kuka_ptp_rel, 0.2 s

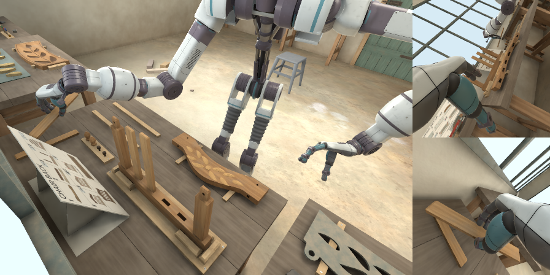R joints 40 19 17 89 -32 -84 41, 675 -679 872, -7 -29 -95, 34 -91 25, 30, tips 21 32 153, 34 82 154, 9 82 154. L joints 48 94 -109 115 53 58 -41, 299 411 807, 73 -24 -64, -26 78 -58, 119, tips 21 14 152, 33 -129 154, 9 -130 154. Torso joints 509. Base. Camera 1083 277 1465, -69 -33 -65, -49 87 7

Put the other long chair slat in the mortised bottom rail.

R: PTP_REL {A1 -4.33, A2 0.60, A3 -2.51, A4 7.30, A5 1.69, A6 0.47, A7 -4.92}
R: GRIP(15.6)
